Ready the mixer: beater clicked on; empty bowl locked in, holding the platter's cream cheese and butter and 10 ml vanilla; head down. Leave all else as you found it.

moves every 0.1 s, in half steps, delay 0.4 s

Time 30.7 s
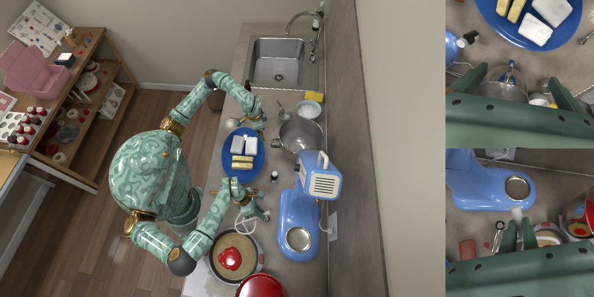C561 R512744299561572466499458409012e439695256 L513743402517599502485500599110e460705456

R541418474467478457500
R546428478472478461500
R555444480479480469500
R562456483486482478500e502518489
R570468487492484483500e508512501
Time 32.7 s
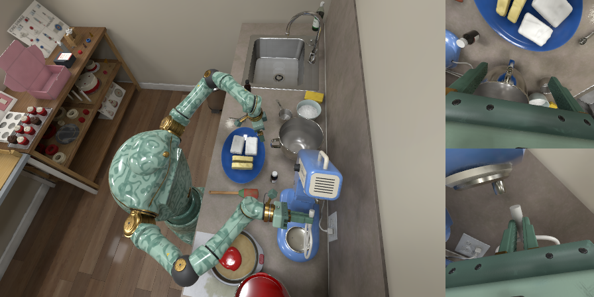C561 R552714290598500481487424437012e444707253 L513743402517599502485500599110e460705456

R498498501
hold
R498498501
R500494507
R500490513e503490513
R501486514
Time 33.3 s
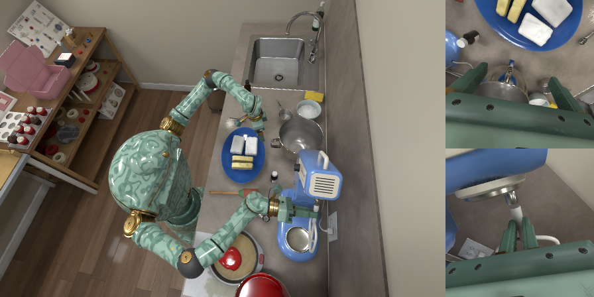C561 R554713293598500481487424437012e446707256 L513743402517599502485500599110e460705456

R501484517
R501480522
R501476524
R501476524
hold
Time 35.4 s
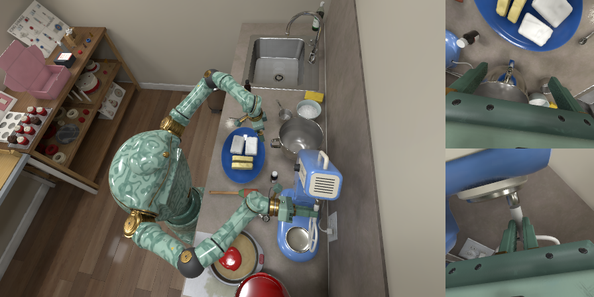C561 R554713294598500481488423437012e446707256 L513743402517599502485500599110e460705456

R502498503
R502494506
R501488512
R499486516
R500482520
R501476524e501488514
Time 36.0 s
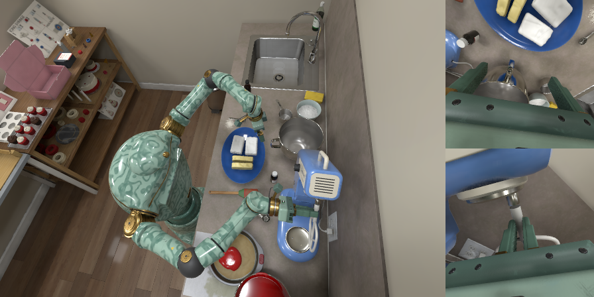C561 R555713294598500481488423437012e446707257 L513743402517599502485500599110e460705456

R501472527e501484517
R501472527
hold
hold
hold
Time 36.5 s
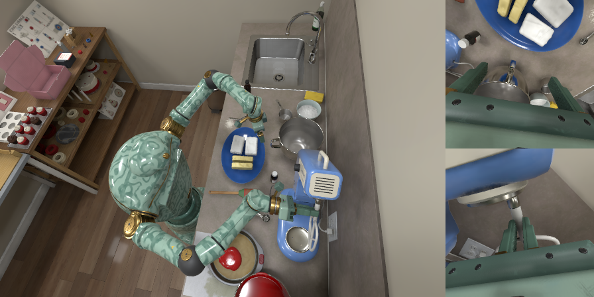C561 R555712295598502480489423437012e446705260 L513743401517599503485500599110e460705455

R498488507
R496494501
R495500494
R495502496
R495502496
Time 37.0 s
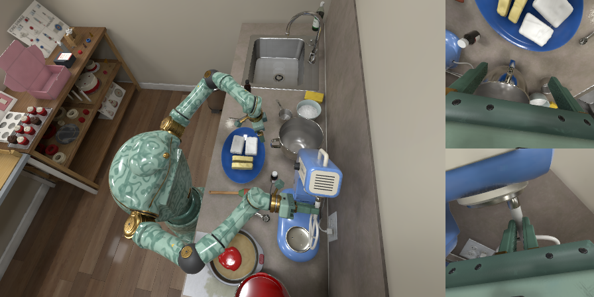C561 R555712296598502480489423438012e447705260 L513743401517599503485500599110e460705456

hold
hold
R497500500500500500534 L516502508500480500486
R491498504 L537506515500462500472
R457498510 L545508519500454500500
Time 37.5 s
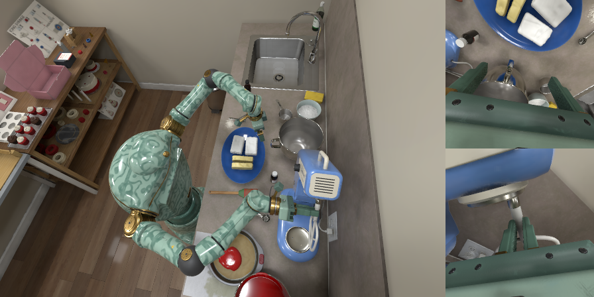C561 R555712294598500481488423437012e446706258 L513743402517599502484500599110e460705456

R422500517502498499500e475486467 L545508519500454500486
R408508525508498504500e472484466 L543506520500454500500
R410520531514498509500e480490477 L543506520500454500486
R420538541522498516500e489494488 L545510519498454501500
R426550549530496523500e495496496 L546510518498454501486
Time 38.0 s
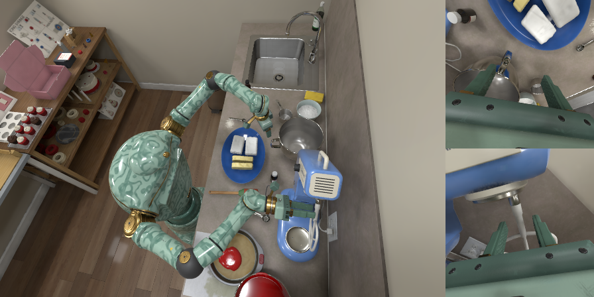C561 R547713296598500481488423437046e443705254 L522745405514599507456500590068e463704451

R430554553534496525500e500496503 L545508519500456500500
R430554553535496526500 L539506518500458500500
R430556556535494526500 L524504512499474498500
R430558556536494528500 L509500506500490497500
R430558556536494528500 L500498500
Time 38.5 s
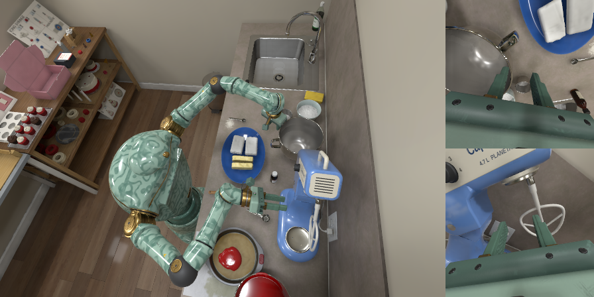C561 R526722307597518486500438422046e440703251 L534748410509599511423499564040e468704442

R428556557535496526500e506500508
R430556556535496526500e507500510
R430554556536494528500e507506510
R428554557536494528500
R431552555534494525500
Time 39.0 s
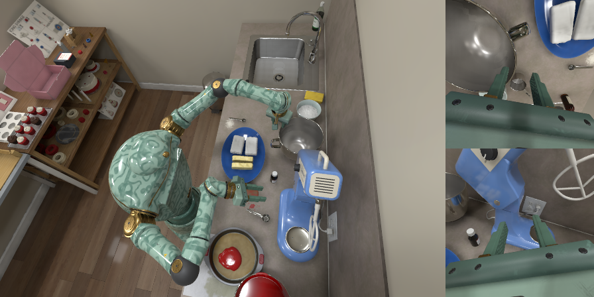C561 R508737322591542500515468407046e442704252 L537748412508599512416500553040e470704439

R457530536522496516500 L500498500
hold
hold
hold
hold
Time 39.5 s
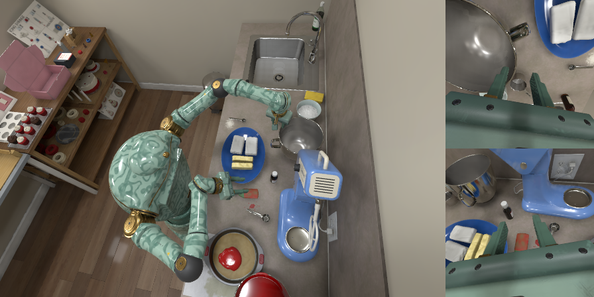C561 R491749335580557518523499403046e444707254 L537748412508599512416500554040e470704439

R500500500
R501500502
hold
R498500501
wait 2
L514530512500500500497
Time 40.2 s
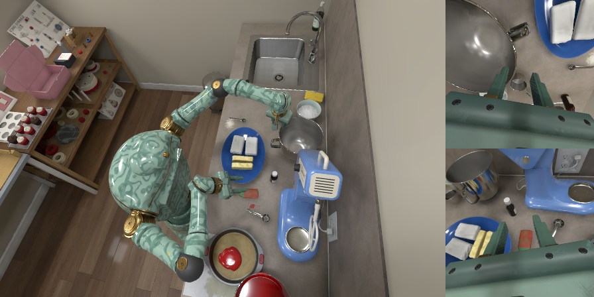C561 R491749336580557519523500403046e444707254 L537748412508599512416500554040e470704439

L529560521498502501500
L529570521
L519562515500500500500
L507554510
L503550508
L503550508
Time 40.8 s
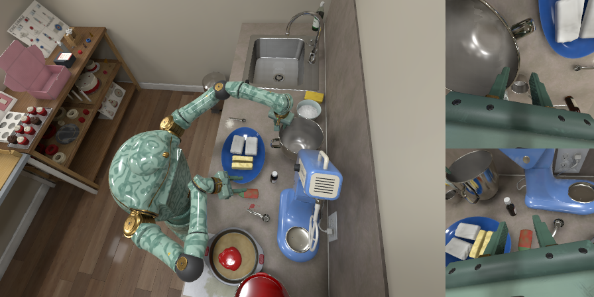C561 R491750336580557519523500403046e444707254 L542758415507599511416500554037e473710439

L502546506
L500528503
hold
hold
hold
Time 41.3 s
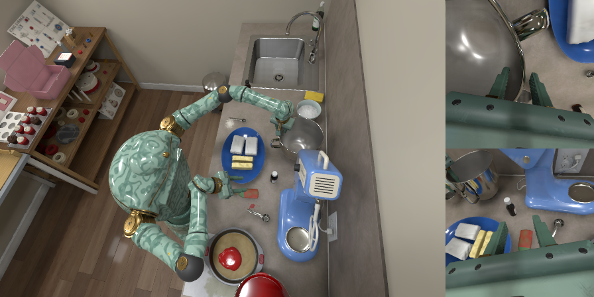C561 R491749336580557519523500403046e444707254 L544772417507599512416500554037e474717441

hold
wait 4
L498498501500500500463
hold
hold
hold
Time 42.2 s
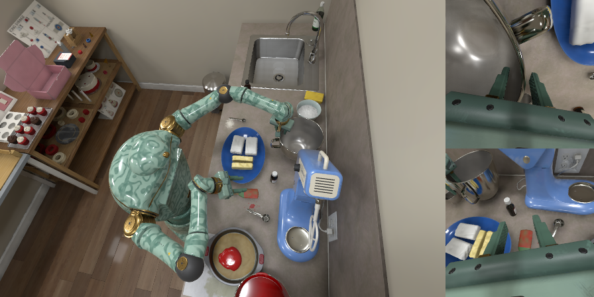C561 R491749336580557519523500403046e444707254 L544773417507599512416500554037e474717441

hold
hold
hold
hold
L494476499
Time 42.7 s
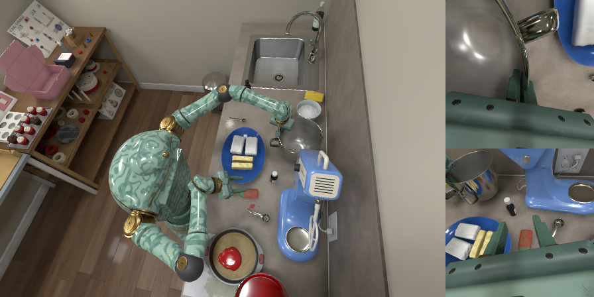C561 R491749336580557519523500403046e444707254 L544773417511599510415504553003e473717443

L494446499
L498424497
L499418496
L488414501
L477422503
L459440506
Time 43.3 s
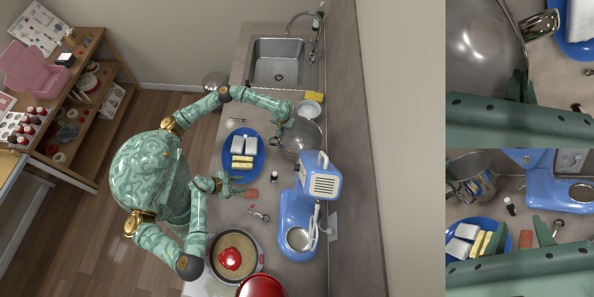C561 R492750336580557519523500403046e444707254 L543767417504599513416496554003e474714438

L439454509
L418460515e443470574
L405464517e434474578
L401466518e433484577
L402468517e432490569
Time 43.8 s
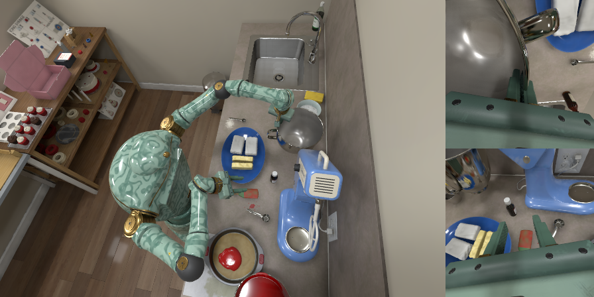C561 R492750335580557519523500403046e444707254 L537750418506599513416497554003e468705444

L401468515
L405470514
L439478509
hold
L498494497
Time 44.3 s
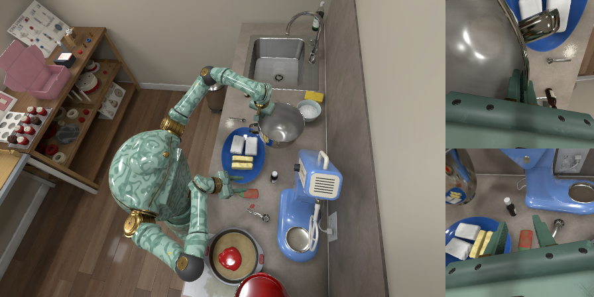C561 R492750336580557519523500403046e444707254 L513742423506599514416498554003e452700461

hold
L498492497496500495500
L497494500495500494500 B500495500
L499494498 B500486500
L498494494496500495500 B500476500
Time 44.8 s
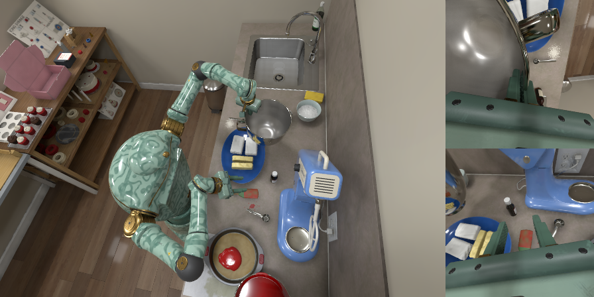C561 R492750336580557519523500403046e444707254 L503740425506599513416498554003e447700465

L497490490 B499467500
B499459500
B500451500
B500445500
B499441499
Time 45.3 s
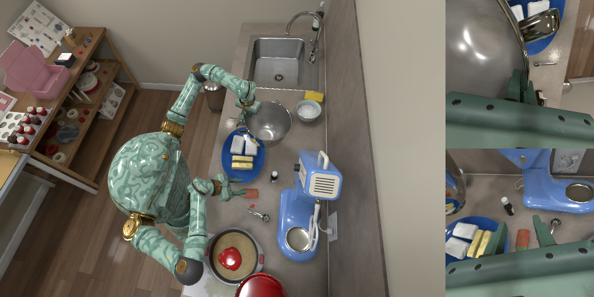C561 R490750329580557518523500403046e443707245 L501740419507599512416499554003e445700457

B499438499
B499436500
L499494498496500495500 B500436500
B500438500
B499442500
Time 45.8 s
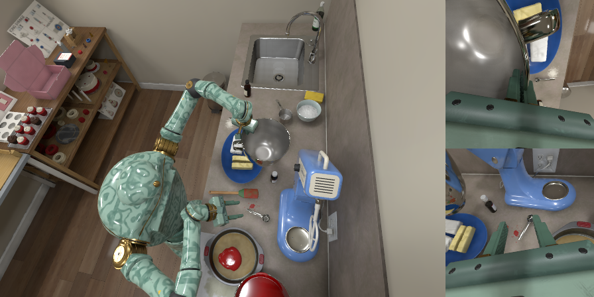C561 R485750301580557518523500403046e437707216 L496740391507599512416499554003e439700428

B499448500
B499454499
B500461500
B500469500
B500479500
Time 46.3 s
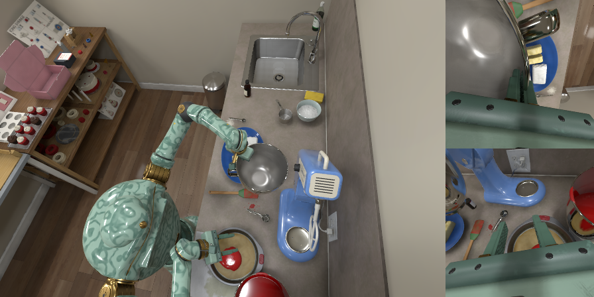C561 R478750269580557519523500403046e430707186 L489740359507599512416499555003e432700397

B500490500
hold
hold
hold
hold
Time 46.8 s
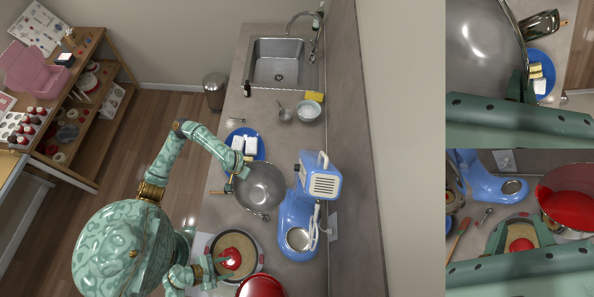C561 R475750252580557519523500403046e427707171 L486740342507599512416499555003e430700383

hold
hold
hold
hold
hold
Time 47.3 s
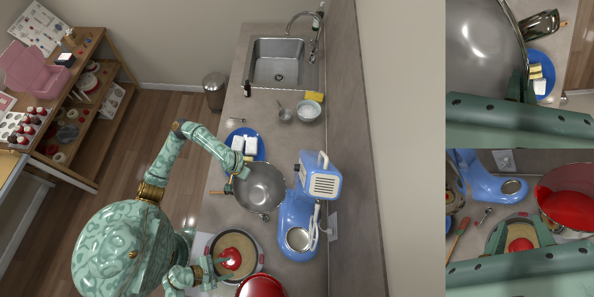C561 R475750253580557519523500403046e428707172 L486740343507599512416499554003e430700383

L489496456495494494500
L482500411494486492500
L477500387496486491500
L478502389496486491500
L489506400493486490500
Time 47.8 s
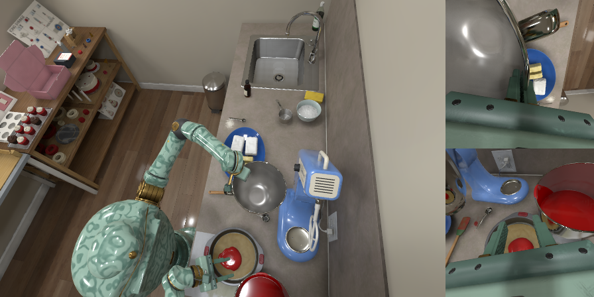C561 R475749253580557518523500403046e428707172 L485740340507599511415500553003e430700382

L504512414492488493500
L527520429495492494500
L546528442
L562532455
L570536467
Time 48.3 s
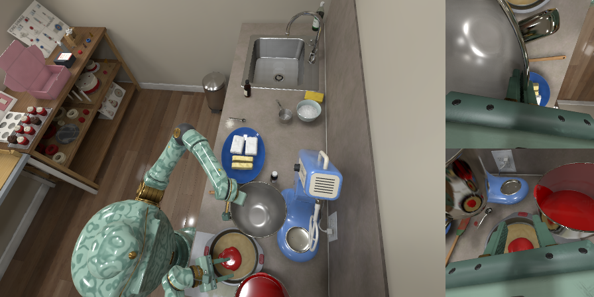C561 R475749253580557518523500403046e428707172 L482743314510599510409505541003e438691368

L573538470
L573536470
L574528471
L576520475
L575508480
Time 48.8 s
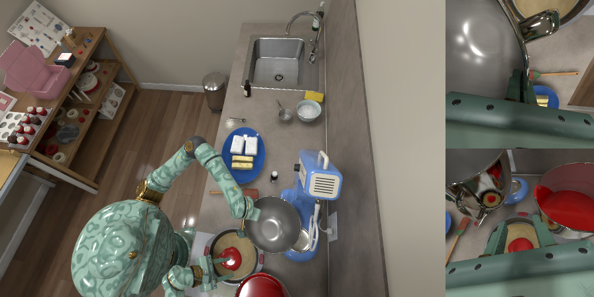C561 R475750253580557518523500403046e428707172 L498753302510599510408505540003e450696355

L573500484
L569498485
L559502488
L535502493
L513496497
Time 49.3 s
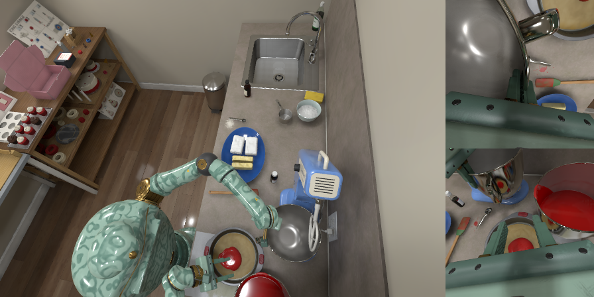C561 R475750253580557518523500403046e428707172 L518760296510599510408505540003e459704339

hold
hold
hold
hold
L502490499
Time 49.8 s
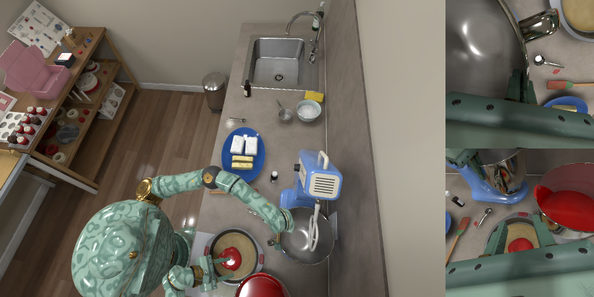C561 R475750253580557519523500403046e428707172 L526761294510599510408505540003e462709331

L502490499498500494500
hold
hold
L503504500
L506514501498498494500
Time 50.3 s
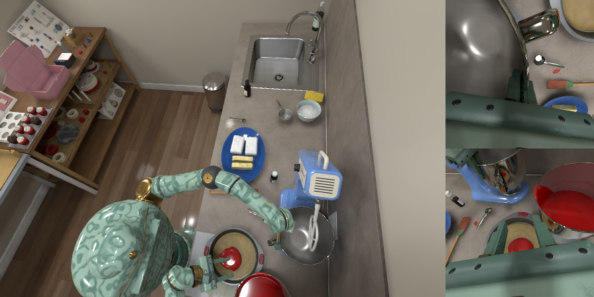C561 R475750253580557519523500403046e428707172 L526761294511599510408506540003e462709331

L503518500
L500514500
L499506498
hold
hold
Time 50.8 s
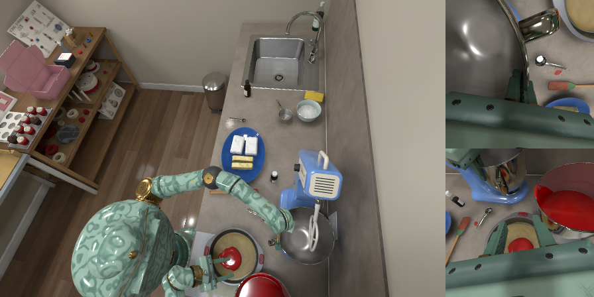C561 R475750253580557519523500403046e428707172 L527765294511599510408506539003e462711331

hold
L500496500498500497500
L502500499
L502508499497500500500
L500512500498500501500
L497518500501500504500
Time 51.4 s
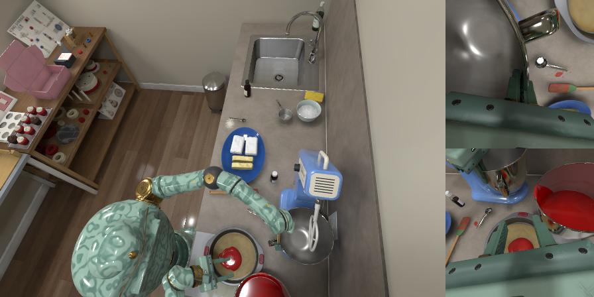C561 R475750253580557519523500403046e428707172 L527766294511599510408506539003e462712331

L497524500502500506500
L502526499504502509500
L502526499504502509500
L500526500502500506500
L496524501502500503500
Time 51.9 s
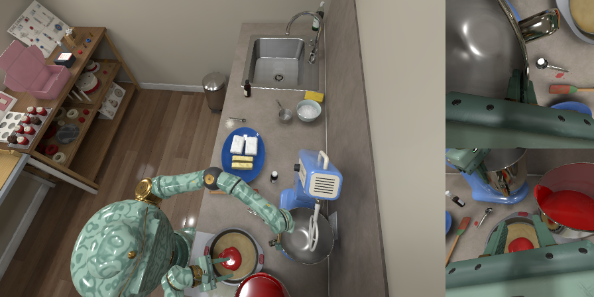C561 R474749253580557519523500403046e428707172 L528767294511599510408506538003e463713330

L496512501500500500500
L496500501498502497500
L496490501498502494500
L496480501
L496478498
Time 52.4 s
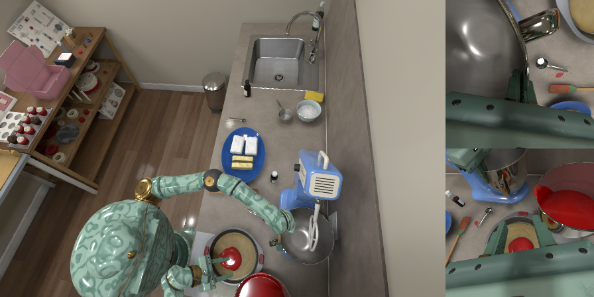C561 R474750253580557519523500403046e428707172 L528767294510599510408505538003e463713330

hold
hold
hold
L497484500498500494500
L500496500500500500530
